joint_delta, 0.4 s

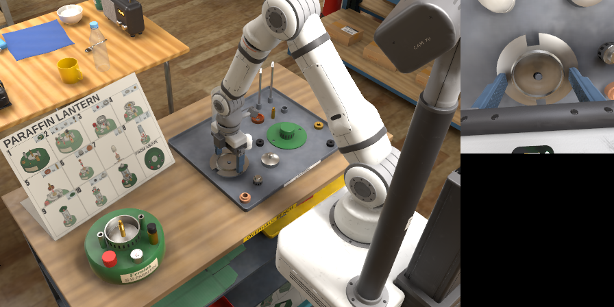R joints -8 37 119 0 24 -82, 507 63 34, -1 0 -100, -100 0 1, 91. Torso joints 559. Base. Camera -321 721 1074, 56 -45 -69, -63 -78 0

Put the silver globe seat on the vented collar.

R499500501500499499492 B500500500
